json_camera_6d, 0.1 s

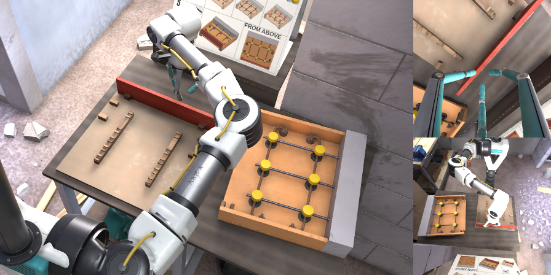R -76 -144 1454, -6 57 82, 26 -79 56, 35, tips 0 -24 199, 21 12 200, -21 12 199. Base. Camera 1243, 6 -57 -82
{"arm": {"position": [-0.076, -0.144, 1.454], "rotation": [-0.965, -0.243, 0.102, 0.258, -0.788, 0.559], "gripper": 0.035, "thumb": [0.000, -0.024, 0.199], "index": [0.021, 0.012, 0.200], "middle": [-0.021, 0.012, 0.199]}, "base": [0.000, 0.000, 0.000]}

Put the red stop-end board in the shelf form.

{"arm": {"position": [-0.125, -0.154, 1.474], "rotation": [-0.914, -0.361, 0.184, 0.400, -0.734, 0.550], "gripper": 0.035, "thumb": [0.000, -0.024, 0.199], "index": [0.021, 0.012, 0.199], "middle": [-0.021, 0.012, 0.199]}, "base": [0.000, 0.000, 0.000]}
